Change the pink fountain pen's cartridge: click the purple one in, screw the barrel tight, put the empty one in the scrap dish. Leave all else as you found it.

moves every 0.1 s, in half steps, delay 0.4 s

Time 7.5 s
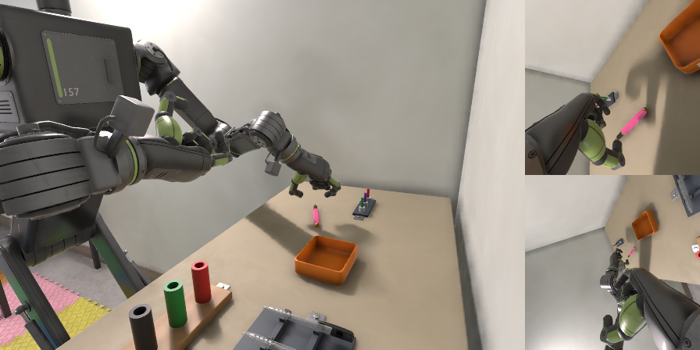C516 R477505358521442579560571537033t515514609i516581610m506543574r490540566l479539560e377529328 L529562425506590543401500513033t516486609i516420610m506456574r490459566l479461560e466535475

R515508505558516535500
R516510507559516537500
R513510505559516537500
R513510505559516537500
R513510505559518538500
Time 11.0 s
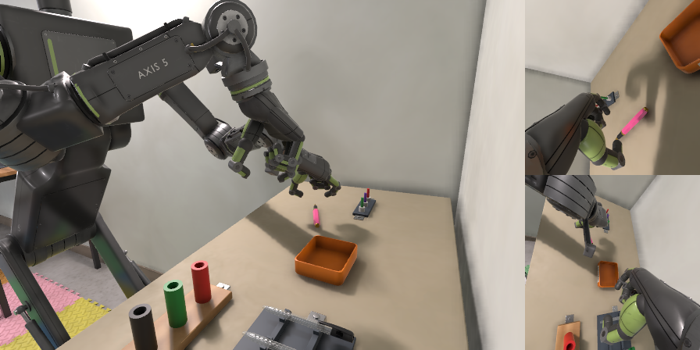C516 R498531361477597488587526543033t515514609i516581610m506543574r490540566l479539560e420506342 L529562425506590543401500513033t516486609i516420610m506456574r490459566l479461560e466535475

hold
L498502500
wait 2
L500510498t501489497i501511497
L502520498t500492499i500507499m500500499r500500499l500500499
L502534498t500497498i500503498m500501500r500501500l501500500
L503544495t501498499i501503499m500501500
L501550496m500500501
L500546498
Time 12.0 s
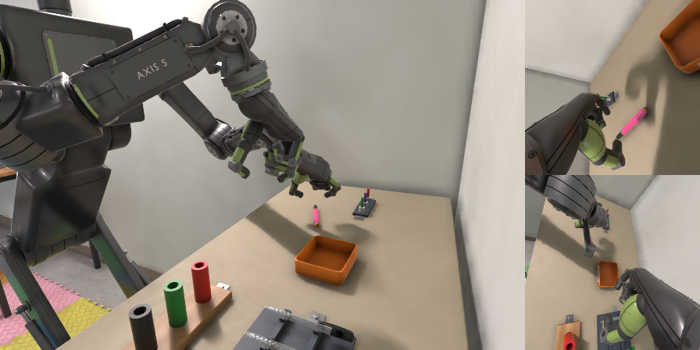C516 R498531361477597488587526543033t515514609i516581610m506543574r490540566l479539560e420506341 L529564425505590543401500513026t516481608i516426609m506456574r490459566l479461560e465535474

L500536500t500498500
L500526500t500492498i501508497m500500498r500499498l500500499
L498520498t500499500i500501500m500500499r500499500l499500500
L498514498t500495499i500505499m500500498r500500499l500500499
L498508500t500503501i499496502m500500501r500500501l500500501
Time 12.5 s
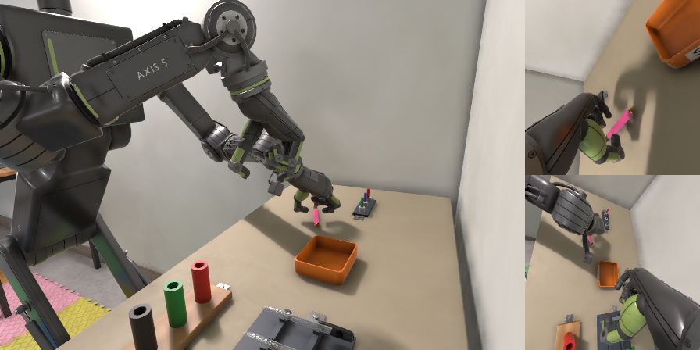C516 R498531361477597488587526543033t515514609i516581610m506543574r490540566l479539560e420506341 L530575424505590543401500513019t517477606i517430607m506457575r490460566l479461560e463537473

L498506500
Li499495502
hold
Li499496502
Lt500502500i499496502
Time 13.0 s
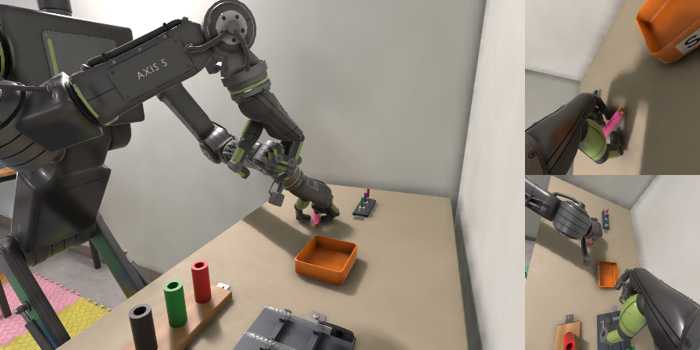C516 R498531361477597488587526543033t515514609i516581610m506543574r490540566l479539560e420506341 L530578424506590543401500513013t517473606i518434606m506457573r490460566l479461559e462538473

L498508502i499496502
L498510502i499495502
L498514502
Lt500500501i499495503
hold
Lt501499500i500500501
Lt501496499i501503500m500500497r500500498l500500498
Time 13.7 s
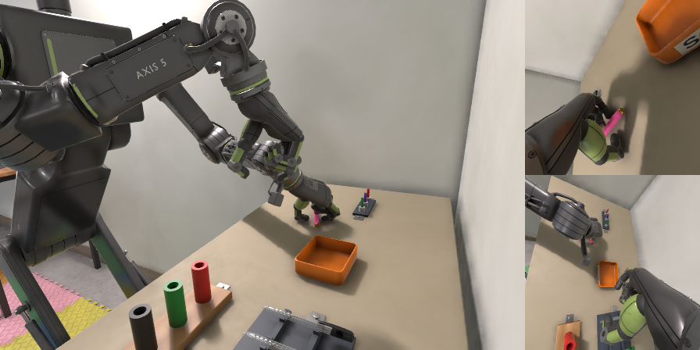C516 R497531361477597488587526543033t515514609i516581610m506543574r490540566l479539560e420506341 L530578424506590543401501513018t516477606i517431606m506457574r490460566l479461560e462538473

Lt501495499i501505499r500500497l501500497
L498508502m500500497
L497504503t501498500i500501501m500500497r500500497l501499497
L498500502t501500501i500499502m500500497r500500497
L500500502t500502501i499498502m500500497l500500498
L500502502r500499498l500499499
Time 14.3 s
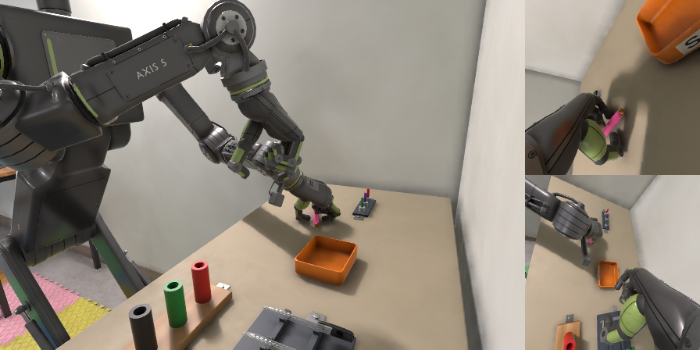C516 R498531361477597488587526543033t515514609i516581610m506543574r490540566l479539560e420506342 L531579424506590543401501513013t516473605i518434605m506457572r490460564l479461558e462538473

L500504502t500504501i499495502m500500506r500500502l500500502
L500506502i499494502m500500506
Li499494502
Li499495502r500500502l500500502
Li499495502m500500501r500500502
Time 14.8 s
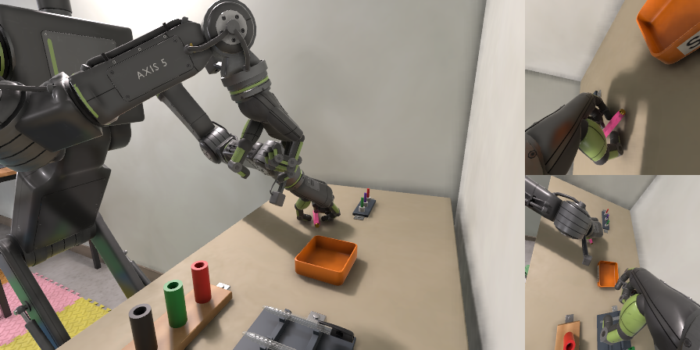C516 R498531361477597488587526543033t515514609i516581610m506543574r490540566l479539560e420506341 L531578424506590543401500513013t517473606i518435606m506457568r490459560l479460555e462537473

Lt501496501i500502502r500500503l500501502
Li500503501
Li500504501
Lt500497499i500505500
Lt500498500
Lt500498500i500504501
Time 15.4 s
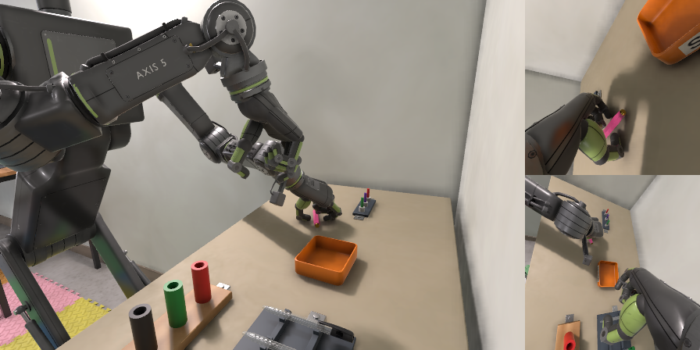C516 R498531361477597488587526543033t515514609i516581610m506543574r490540566l479539560e420506341 L531578424506590543401500513015t517474607i517431607m506457574r490460566l479461559e462537473

L496506501t500504500i501504501
Lt500504500i501504501
Li501505500
hold
Li500504501
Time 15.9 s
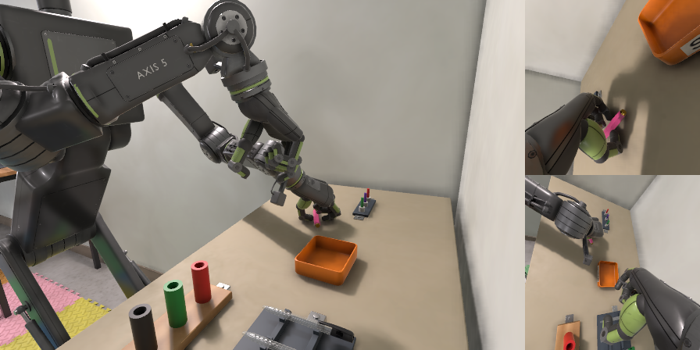C516 R498531361477597488587526543033t515514609i516581610m506543574r490540566l479539560e420506341 L531578424506590543401500513008t517470606i518436607m506457574r490460566l479461559e463537472

Li500504501
Li500504501
Li500504501
Li500504501
Li500500501
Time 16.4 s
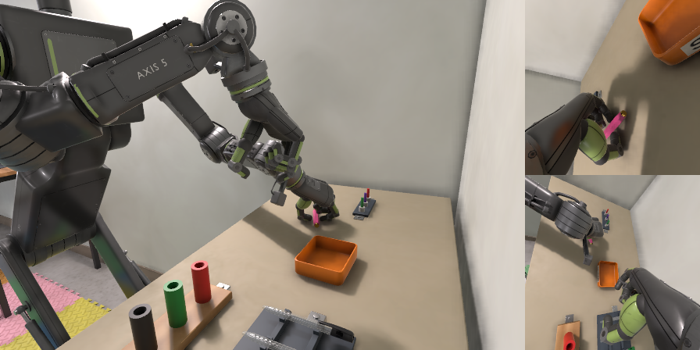C516 R498531361477597488587526543033t515514609i516581610m506543574r490540566l479539560e420506341 L531578424506590543401500513010t517474606i519442607m506457574r490460566l479461559e463537472

Lt500497499i500501499m500500499r500500499
Lt501494498i501503498m500500497r500500497l501499498
Lt501493498i501505498
Lm500500497r500500497l501499497
Lt500497499m500500497r500500497
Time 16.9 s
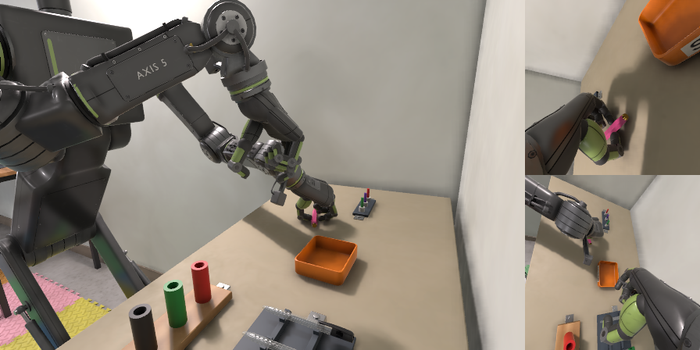C516 R498531361477597488587526543033t515514609i516581610m506543574r490540566l479539560e420506341 L531578424506590543401500513008t517474606i519446607m506457574r490460566l479461559e463537472

Li501506497m500500497l500500498
Lm500500497r500500497l500500498
hold
Lm500500497r500500497l500499498
hold
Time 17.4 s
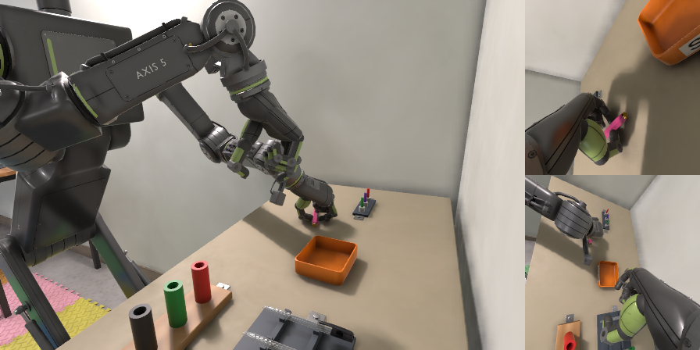C516 R497531361477597488587526543033t515514609i516581610m506543574r490540566l479539560e420506341 L531578424506590543401500513004t517470606i519444608m506457569r491460561l479460555e463537472

Lm500500497r499499498l500499498
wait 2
L498506502m500499498r500499499l500499499
L498500502
L498492502
L498478502m500499500r500499499l500500499
L498462500t500500499i501505497e517486503
L498450498t500502499i501503498m500500501r500499500l500501500
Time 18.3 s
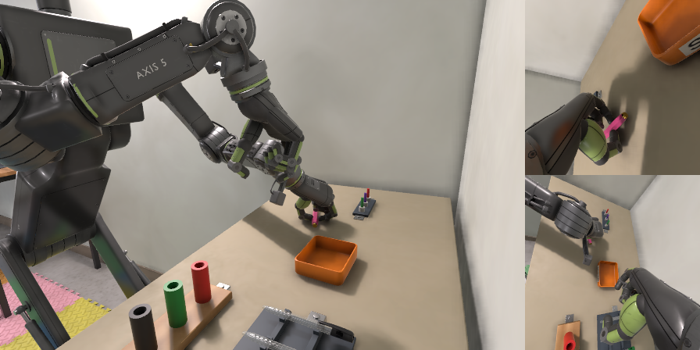C516 R498531361477597488587526543033t515514609i516581610m506543574r490540566l479539560e420506341 L531578424506590543401500513004t517470606i519444608m506456563r490459557l478458552e463537472

L495446497498504502500m500501502r500500502l501501502
L492448493495510507500m500501503
L485454489489520515500t500498499i500503499r500501502
L476460483484530520500
L471466480480536523500
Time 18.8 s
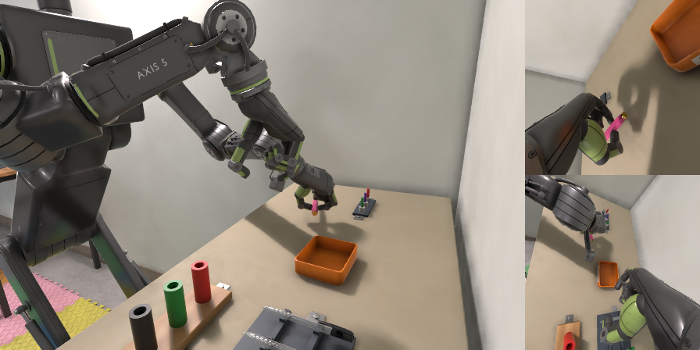C516 R498531361477597488587526543033t515514609i516581610m506543574r490540566l479539560e420506341 L531568424505590542401499514007t518472606i519445607m506455564r490458557l478459551e465535474

L471470478478538523500
L470472476478540521500m500500501l500500501
L468472476476540520500
L468474476475542518500
L469476478475540518500i501504498
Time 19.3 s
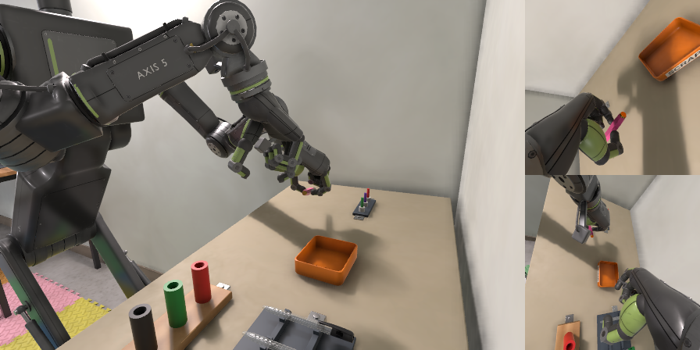C516 R498531361477597488587526543033t515514609i516581610m506543574r490540566l479539560e420506341 L525558419500596530409488539006t518471606i519445608m506456566r490459559l479459553e467534478

L471478478475540516500
L471480478472542512500
L469482478471542510500
L468482476471540510500
L468484476471540508500
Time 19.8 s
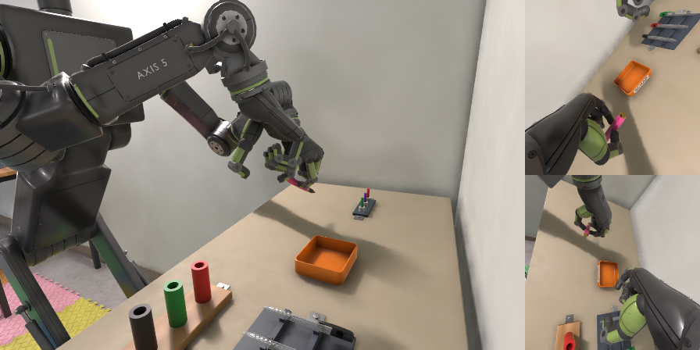C516 R498531361477597488587526543033t515514609i516581610m506543574r490540566l479539560e420506341 L516550411490599508436487576006t518471606i519445608m506456567r490459559l478459554e467534483

L468486476469540507500
L469488478470540502500
L468488476469540500500
L468490476467540499500t499498499i500504498m500500499
L468492476467538499500
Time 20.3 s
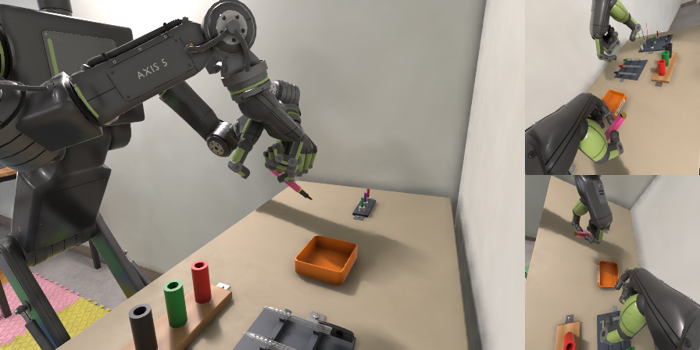C516 R498531361477597488587526543033t515514609i516581610m506543574r490540566l479539560e420506341 L508545404481597487470507595006t518471606i519445608m506456567r490459559l478459554e465535484

L468494476467538497500l500500499
L468496476466538495500r500499499
L469496478465536491500t500498499
L468496476465536489500t500497498i501505497m500500499
L466500476465534489500t500498499i501504498m500499498r500500499l501500499
